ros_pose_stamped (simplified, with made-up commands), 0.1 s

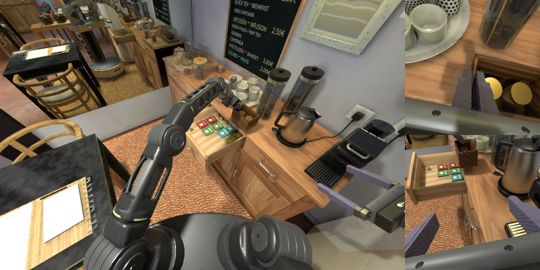R 209 -443 1069, 83 24 -50, 37 -91 18, 110. L 697 -256 973, 33 -59 -73, -87 -48 0, 6. Camera 48 -7 1511, 64 -4 -77, -6 -100 0
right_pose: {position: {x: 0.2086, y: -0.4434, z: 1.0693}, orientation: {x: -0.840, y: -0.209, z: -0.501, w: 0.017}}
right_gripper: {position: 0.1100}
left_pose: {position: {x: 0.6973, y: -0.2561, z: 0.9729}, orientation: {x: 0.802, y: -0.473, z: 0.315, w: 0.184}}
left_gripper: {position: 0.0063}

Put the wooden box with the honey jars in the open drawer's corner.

right_pose: {position: {x: 0.2084, y: -0.4433, z: 1.0693}, orientation: {x: -0.839, y: -0.210, z: -0.501, w: 0.016}}
left_pose: {position: {x: 0.6932, y: -0.2400, z: 0.9742}, orientation: {x: 0.803, y: -0.471, z: 0.314, w: 0.188}}
left_gripper: {position: 0.0001}
